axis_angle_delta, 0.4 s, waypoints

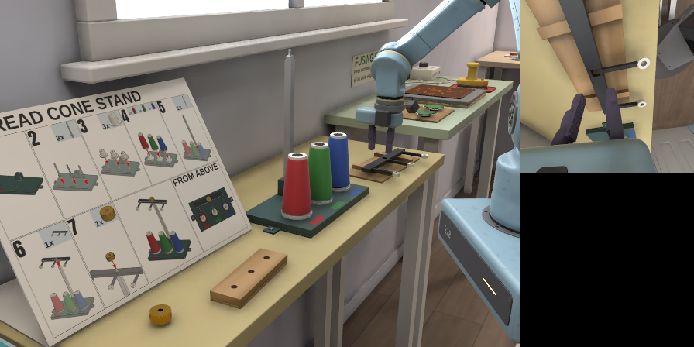R 206 -440 59, 0 0 -100, -80 60 0, 32. Camera 504 806 420, 0 -95 -32, -100 0 -1

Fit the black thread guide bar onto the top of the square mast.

position: 0.0 0.1 -1.5; rotation: -0.93 0.32 0.16 0.2
